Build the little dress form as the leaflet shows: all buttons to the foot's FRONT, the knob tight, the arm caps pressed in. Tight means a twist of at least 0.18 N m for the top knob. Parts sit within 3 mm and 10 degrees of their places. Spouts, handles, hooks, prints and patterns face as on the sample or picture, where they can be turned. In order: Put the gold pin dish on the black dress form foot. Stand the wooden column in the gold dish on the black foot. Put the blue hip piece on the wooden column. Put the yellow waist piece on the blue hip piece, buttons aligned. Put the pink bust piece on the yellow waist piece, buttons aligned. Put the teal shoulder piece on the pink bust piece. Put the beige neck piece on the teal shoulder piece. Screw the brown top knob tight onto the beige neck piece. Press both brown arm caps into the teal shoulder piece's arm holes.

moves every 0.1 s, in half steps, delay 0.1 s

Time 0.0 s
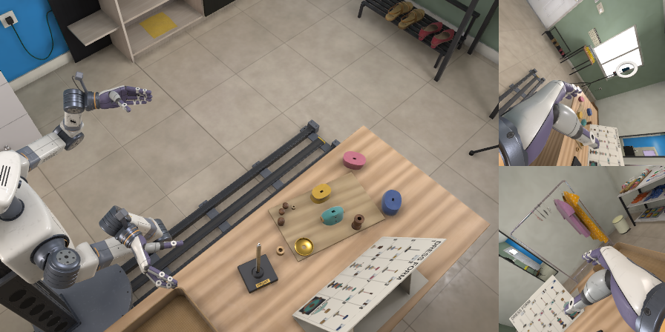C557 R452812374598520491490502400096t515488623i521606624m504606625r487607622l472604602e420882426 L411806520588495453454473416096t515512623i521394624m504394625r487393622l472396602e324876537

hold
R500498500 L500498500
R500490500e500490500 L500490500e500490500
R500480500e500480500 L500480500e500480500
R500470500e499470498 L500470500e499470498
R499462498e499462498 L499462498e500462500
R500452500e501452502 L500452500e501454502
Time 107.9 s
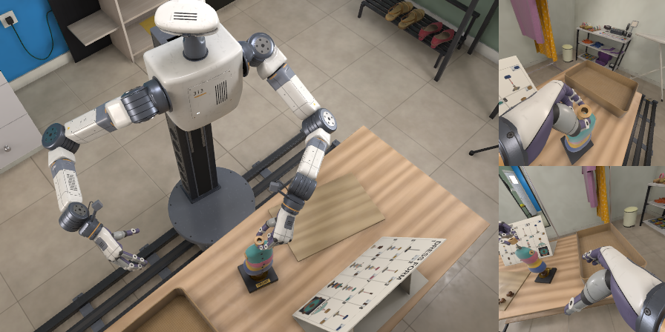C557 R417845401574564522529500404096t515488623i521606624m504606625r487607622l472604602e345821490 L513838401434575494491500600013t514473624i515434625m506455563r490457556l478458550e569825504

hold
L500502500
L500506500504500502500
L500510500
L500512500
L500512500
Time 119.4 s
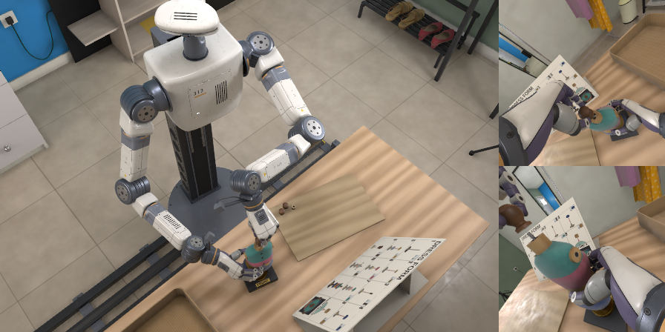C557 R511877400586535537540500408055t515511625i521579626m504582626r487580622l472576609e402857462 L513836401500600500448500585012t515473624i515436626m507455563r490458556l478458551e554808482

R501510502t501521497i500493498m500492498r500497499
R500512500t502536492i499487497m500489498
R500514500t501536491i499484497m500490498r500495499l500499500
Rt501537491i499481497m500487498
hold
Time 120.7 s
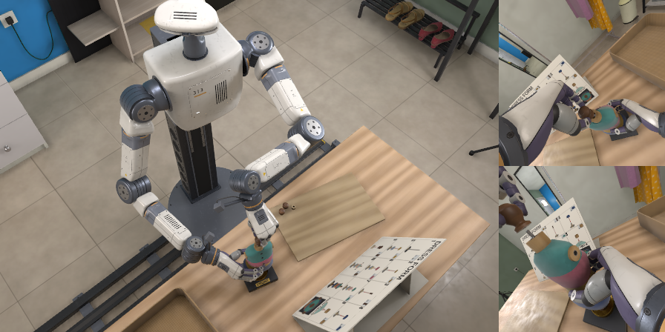C557 R511877400586534537540498408051t517513624i521579625m504580625r488580621l473576609e403857463 L512837401500600500448500585012t515473624i515436626m507455563r490458556l478458551e554809483

L502514496
Rt498537490 L501514497
L501514497
L501514497
L501510497
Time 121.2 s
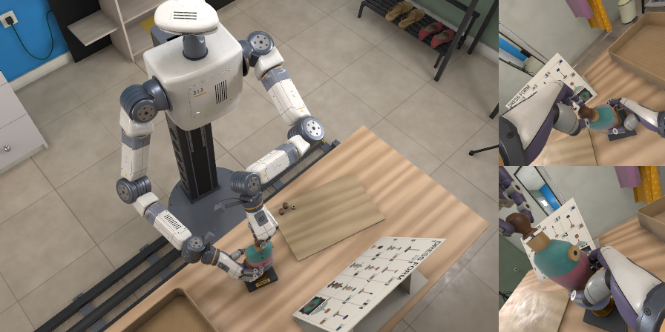C557 R511877400586534537540498408051t517513624i521579625m504580625r488580621l473576609e403857463 L512840401499600500448500585012t515473624i515436626m507455563r490458556l478458551e554811484

Rt497537490 L501502497
hold
hold
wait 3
Rt496537490m500487497r501495500l501498500 L501502497502542499500
L499502498502584499500
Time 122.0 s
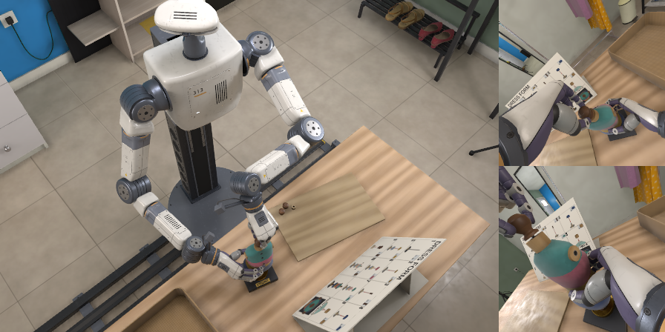C557 R511877400586534537540498408051t517513624i521579625m504580625r488580621l473576609e403857463 L512840401500600500457500590012t514473624i515436626m507455563r490458556l478458551e556811485

L500502500500604500500
L499504498501606502500
L499504498501606502500
L497504499501604502500e524466504
L497504499499600503500e515448490
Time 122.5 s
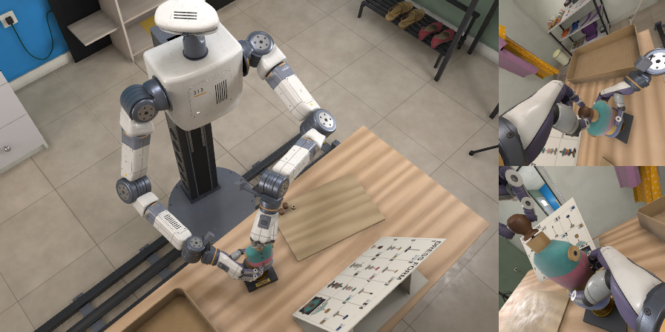C557 R511877400586534537540499408051t517513624i521578625m504580625r488579622l473576609e403857463 L512840401501600501547499588012t514473624i515435626m507455563r490458556l478458551e566807490

L500502500499596503500
L499502498499570503500
L499502498501534502500
Rt495537490l500499500
hold
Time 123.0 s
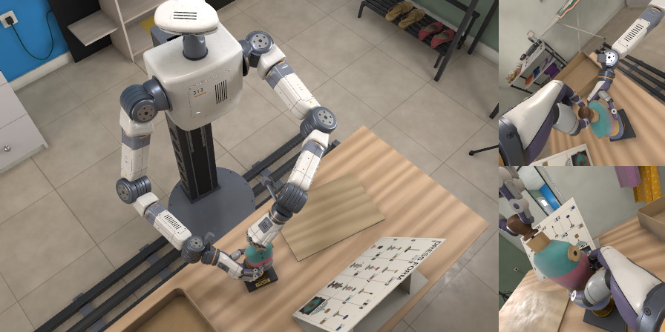C557 R511877400586534537540499408051t517513624i521578625m504580625r488579622l473576609e403857463 L512840402500600500583500555012t514473624i515436626m507455563r490458556l478458551e564803487

hold
Lt502485496i502515496
L494500499500498500500t500497499i500504499
L476500499499490498500t500502500i500499500
L458502498499482498500t500503500i500496500e497494495
L477502486500476500500t502502500i500493500m500500501r500500501l500500501
L511502472500472500500t503496499m500502504r500500503
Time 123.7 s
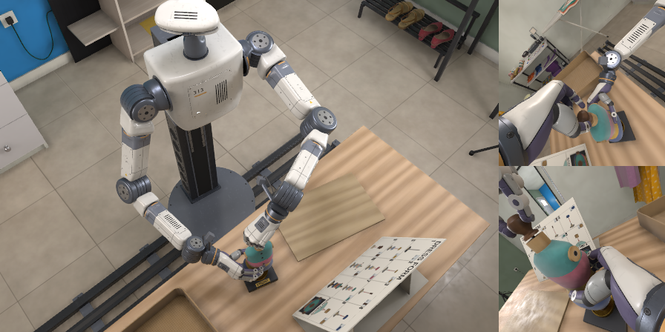C557 R511877400586534537540499408051t516513624i521578625m504580625r488579622l473576609e403857463 L507839402500600500579500562024t513483625i515433626m507455563r490458556l478458551e564802486

R501514502 L529504463500468500500t501493499m500500506r500501503l501502505
L535504469500466500500t497491499m500500506r500502507l500501503
L542502506498468501500t495488499m500500506l501503504
L543502546497468499500t496488498m500501504r500500503l501502503
L518502550500468500500t498495499m500501503r500500502l501501504
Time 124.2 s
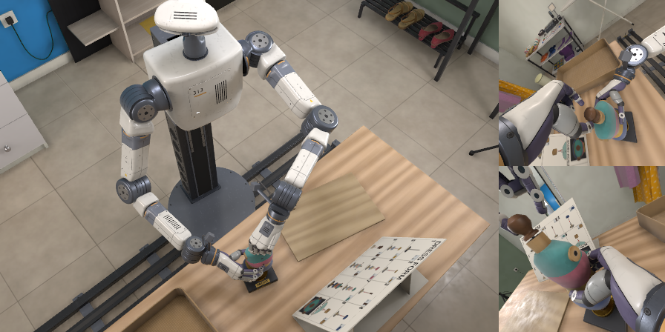C557 R511877400586534537540499408051t516513624i521579625m504580625r488580622l473576609e402857463 L515840399500600500559500581019t515476624i515429625m507456571r490460564l478461556e570802491

L482502531500468500500t500501500i500501500r500500502l500500502
L460504519502468499500t500503501i501508499m500500502
L455504512502470499500t501503501i502510499l500499501e491496489
L465504475502470499500i503513499e469492470
L478502436500468500500i502511499e446490452
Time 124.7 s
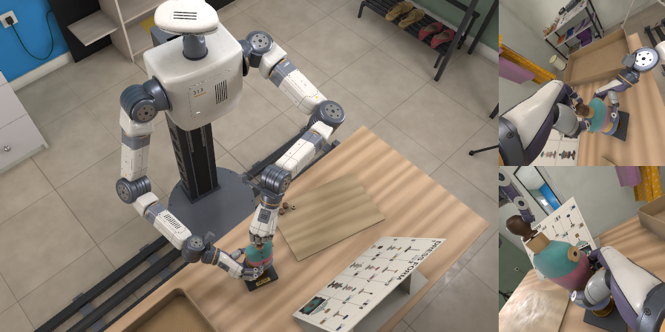C557 R511877401586534538540499408051t516512624i521578626m504579625r488579622l473576609e402857463 L510840406500600500533500594020t515477624i515427625m507457574r490460566l478461560e570802491

L503502441501468502500i500502500e462490467
L529502472500470500500i499497500
L550502489499470498500t498495499
L553504497499468498500t494494499
L535504530500468500500t491491498
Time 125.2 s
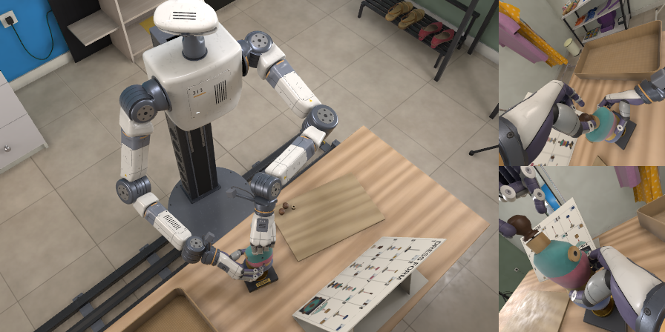C557 R512877400587534537540499408051t516513624i521579626m504580625r488580622l473576609e403857463 L513839398500600500506500600026t522485625i515430625m507457575r490460566l478461560e566800488

L507504560500468500500t492488498
Rt495536490m501487497l499499500 L478502547500468500500t498495499
L461500510500470500500t501501501
L451502491502472499500
L454504484502472499500t502502501i502509500
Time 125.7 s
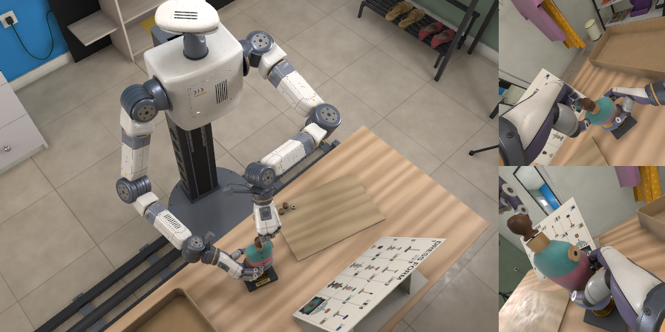C557 R511877401586534537540499408051t516512624i521578626m505579625r488579622l472576609e402857463 L512840405500600499476500597021t514475624i513421626m507457575r490460566l478461560e564802487

L484504460502470499500i503512499
L520502438502468499500i502512499e454486468
L540500458500470500500i500503500e480486484
R500512500501500502500 L541502498500474500500i499498500
Ri499483496l500498500 L543504515500484500500
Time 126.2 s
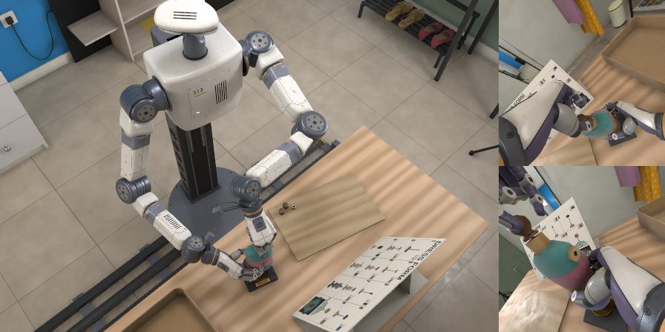C557 R511877400586534537540499408051t516512624i522578626m505579625r488579622l472576609e402857463 L512840397500600500451500587022t519482625i516433625m507457575r490460566l478461560e556801481

R498514501 L541504519t494494499i500498500
L512504537t492490498
L478504554t493487498i500499500
L458504531t498495499
L462502493t501501500
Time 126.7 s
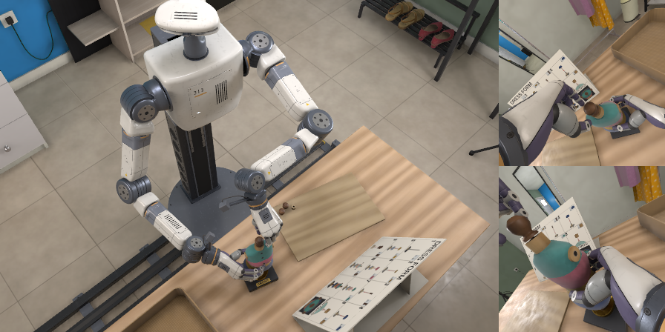C557 R512877400586534537540499408051t516513624i522578625m505579625r488579622l473576609e402857463 L514840407500600500447500585018t513475624i515427626m507457575r490460566l478461560e560803484

L460502478i501505500e466490477
L461502475i502508500
L492504458i502512499
L527504442i502513499
L542502466i501504499
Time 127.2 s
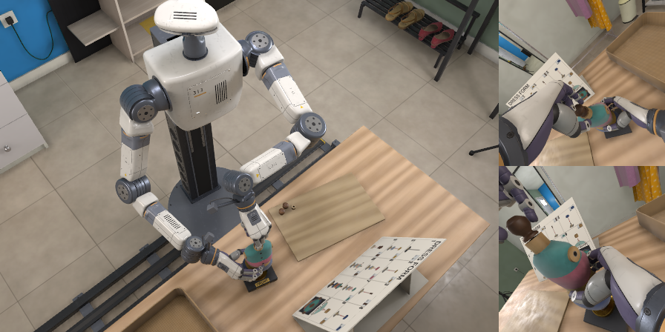C557 R511877400586534537540499408051t516512624i522578625m505579625r488579622l473575609e402857463 L509840399500600500447500585018t514476624i515431625m507457575r490460566l478461560e554801480

L539502501i500498500
L541502516t498496500
L539504520t494494500
L513504539t492490499e531500518
L479504553t493488498
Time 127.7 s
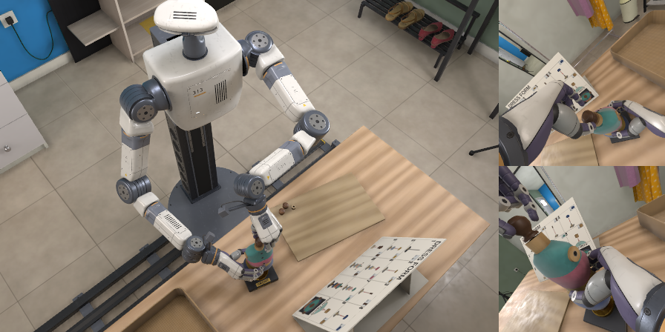C557 R512877400587534537540499408051t516512624i522578625m505579625r488579622l473576609e403857463 L517840401500600500447500585024t516483625i516430625m507457575r490460566l478461560e561802484

L460502530t498495499
L461504494t501501500
L460504478t502503501
L461504475i502507500
L492504458t501501500i502512499
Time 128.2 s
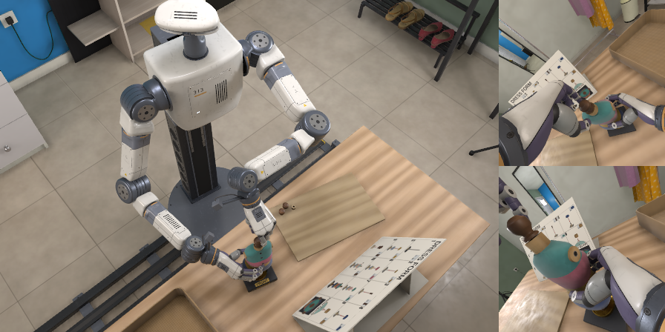C557 R511877400586534537540500408051t516512624i522578625m505579625r488579622l473575609e402857463 L509840404500600500447500585023t514476624i514421626m507457575r490460566l478461560e556802481

Ri500484498m499488498r499496499l501498500 L527504442i502512499
L544502465i500505499
R503512501 L539502501i499499500
L541502516i499497501
R498514501 L538504519t494494499i500497500e534500521
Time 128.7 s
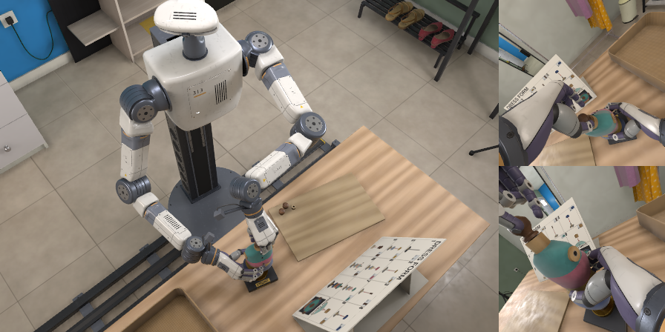C557 R512877400586534537540499408051t516513624i522579626m505580626r488580621l473576609e403857463 L514840398499600500448499585023t521482625i515432625m507457575r490460566l478461560e557802482

Ri499482497m500487497l500499500 L512504537t492491499e529504519
L479504553t494488499e519508514
L460502530t499495499
L462502493t501501500
L460502478i501505500
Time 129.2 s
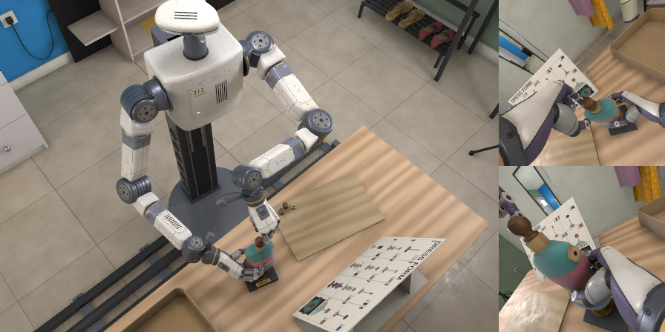C557 R511877400586534537540499408051t516513624i522578626m505579625r488579621l473576609e402857463 L513840407500600500447500585019t513474624i514424625m507457575r490460566l478461560e559803483

L461502475i502508500
L492504458i503513499
L527504442t501501500i502513499
L544502465i500504499
L536502501i499498500e527494513
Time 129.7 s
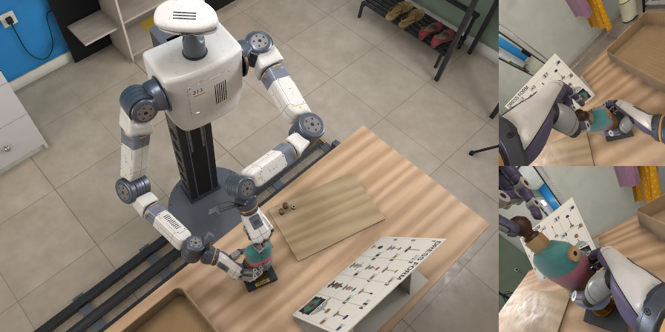C557 R511877400587534537540499408051t516513624i522578626m505579625r488579621l473576609e402857463 L511840397500600501447499585020t516480624i516433625m507457575r490460566l478461560e554802480

L527502513t498496500e526500514
Lt494494500e511502507
Lt492492499i500499500
Lt492490499
Lt493488498
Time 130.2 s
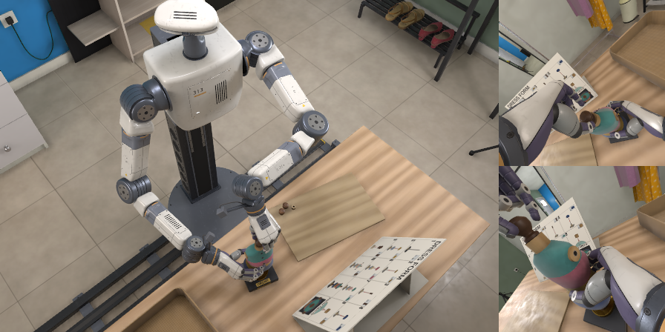C557 R512877400587533537540499408051t516513624i522578626m505580625r488579621l473576609e403857463 L514840399499600500447499585025t518484625i515430625m507457575r490460566l478461560e557801482

Lt494487498
Lt495486498
Lt496485497
Lt498484497
L511502495t500483497
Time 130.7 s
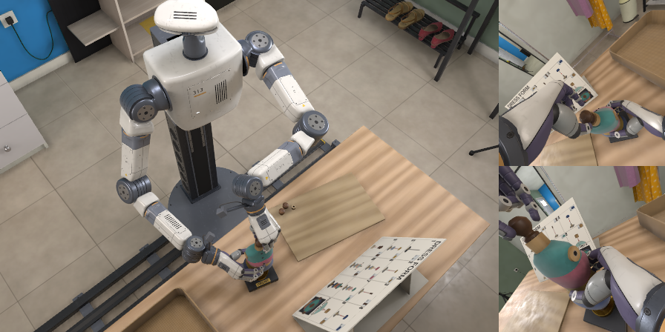C557 R512877400587533537540499408051t516513624i522579626m505580625r488580621l473576609e403857463 L514840399499600501448499585024t512483625i515430625m507457575r490460566l478461560e557802482

R498516501 L526502500t501483497
L528502511t502482497
L500502538
Rr501496500 L468502551t504489498e511508510
L458502524t503503501e489502493
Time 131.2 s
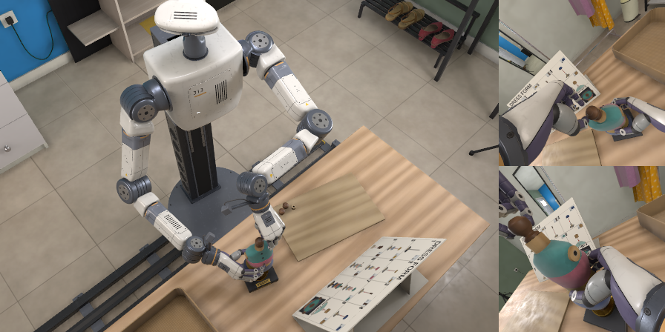C557 R512877400587534537540499408051t516513624i522578626m505580625r488580621l473576609e403857463 L516840405499600500447500585007t513465622i515430625m507457575r490460566l478461560e561803485

L464500488t502511502i500501500e471496481
R498514501 L460502478t501512502i501505500e463496476
L466504472i502508500e468496480
L499504453i503513499e476492484
L531502445i502513499e489488490
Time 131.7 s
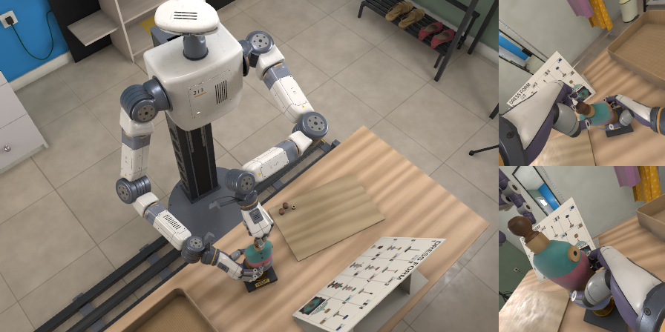C557 R511877400586534537540500408051t516513624i523578626m505580625r489580622l473576609e402857463 L508840402500600500447500585020t515476624i515425626m507457575r490460566l478461560e554802480

L542500473i500504499
L535502506i500498500
L525504513t497495500i499496501
R498512501 Lt493494499
Lt493491499
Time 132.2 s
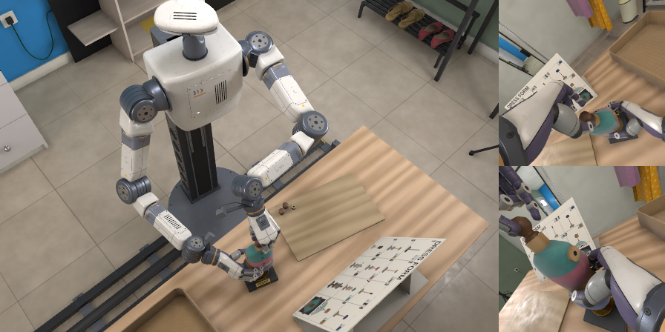C557 R512877400587534537540499408051t516513624i522579626m505580625r489580622l473576609e403857463 L514840399499600500448499585025t520483625i515430626m507457575r490460566l478461560e557801482

R498514501 Lt493489499
Lt494488498i500500499
Lt495487498
R498516501 Lt497486498
Lt500485498
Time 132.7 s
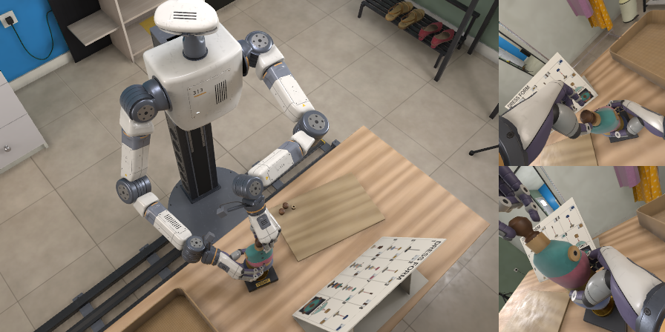C557 R512877400587534537540499408051t516513624i522579626m505580625r489580622l473576609e403857463 L514840399499600501448499585024t511483625i515430625m507457575r490460566l478461560e557801482

Rt496536491i498482497 Lt502484498
L514502496t503484498
L528502499t504484497
L520504516t505484497
L488504545
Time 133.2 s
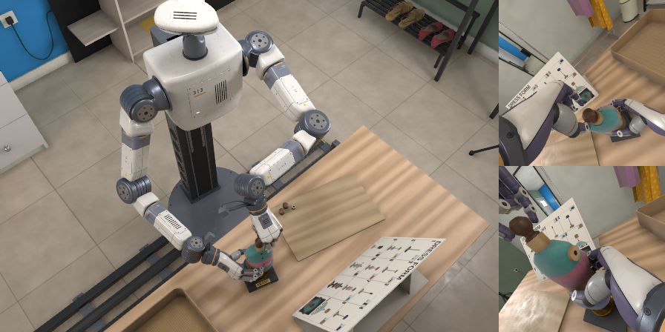C557 R512877400587533537540499408051t516513624i522579626m505580625r489580622l473576609e403858463 L518840400500600501447499585017t511475624i515429625m507457575r490460566l478461560e560802484

L462502545t505492498
L460500511t502505501
R499514503 L462500481t500510502
L459502476t499511502i502506500e466490477
L474502467i502510500
